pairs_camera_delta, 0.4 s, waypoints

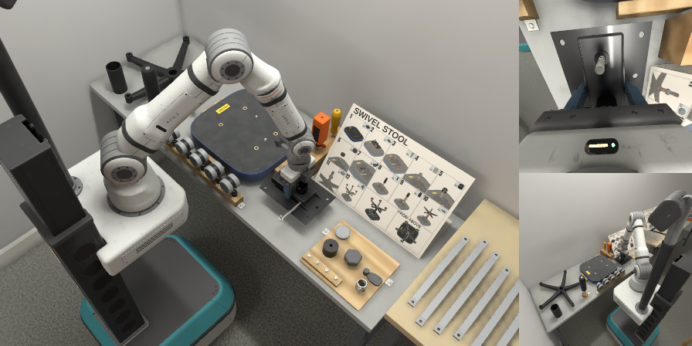R 115 48 1499, -1 62 78, 71 -55 44, 66. Base. Camera 1965, 0 -62 -79

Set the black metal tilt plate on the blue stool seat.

position x=-91 y=-119 z=+10 rotation rx=+0.1 ry=-0.2 rz=+0.1 grip=-10 | base forward=+0 left=+0 turn_left=+0.0
